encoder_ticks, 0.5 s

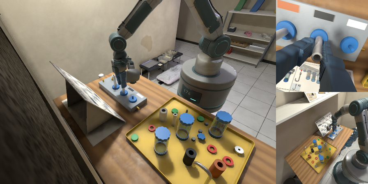R joints 24 33 101 0 46 -24, 539 -224 107, 0 0 -100, 0 100 0, 16. Torso joints 142. Base. Camera 857 328 569, -47 -61 -64, -77 63 -4
2318,2423,3193,2047,2575,1779,16,142,0,0,2048

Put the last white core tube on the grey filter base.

2318,2424,3192,2047,2576,1779,26,142,0,0,2048
